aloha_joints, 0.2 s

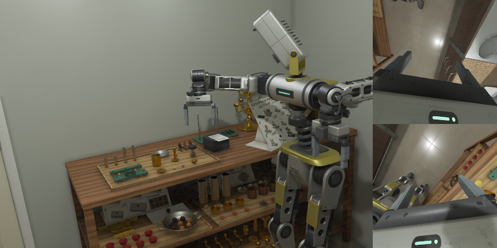R joints 93 43 -75 102 -85 94 9, 461 -146 319, 13 18 -97, 78 -62 -1, 110. L joints 33 114 -30 118 110 -85 15, 286 442 299, 0 0 -100, 0 100 0, 110. Torso joints 486. Base. Camera 1118 1277 774, -37 -89 -28, -91 40 -9
[0.572, 1.995, -0.518, 2.065, 1.927, -1.486, 0.257, 1.00, 1.630, 0.757, -1.305, 1.786, -1.486, 1.634, 0.149, 1.00, 0.486, 0.000, 0.000, 0.000]

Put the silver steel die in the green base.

[0.573, 1.995, -0.516, 2.065, 1.928, -1.489, 0.257, 1.00, 1.545, 0.886, -1.290, 1.789, -1.585, 1.631, 0.475, 1.00, 0.485, 0.000, 0.000, 0.000]
